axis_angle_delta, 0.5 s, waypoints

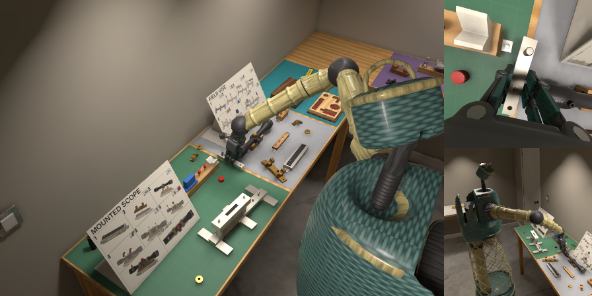R 741 -500 42, 20 -2 -98, -10 -99 0, 26. Base. Camera 46 705 1347, 39 -63 -66, -85 -53 1

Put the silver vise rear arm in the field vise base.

position: -6.0 3.5 6.4; rotation: 0.04 0.08 -1.00 27.6; gripper: 0.1
base: 0.0 0.0 0.0
